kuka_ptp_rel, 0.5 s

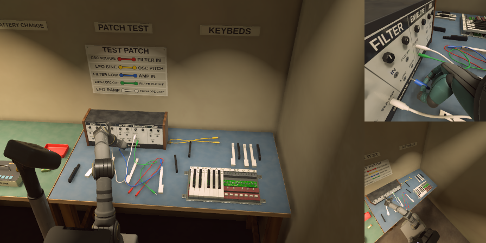R joints -4 27 14 79 -41 60 143, 617 61 47, 59 25 -77, -5 -94 -34, 0, tips 15 29 90, 16 46 92, 6 38 52. Torso joints 378. Base. Camera -794 -384 1244, 81 6 -58, 7 -100 0

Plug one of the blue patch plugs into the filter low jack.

PTP_REL {A1 0.38, A2 4.06, A3 0.59, A4 -6.29, A5 1.70, A6 2.79, A7 -4.32}
GRIP(0.1)
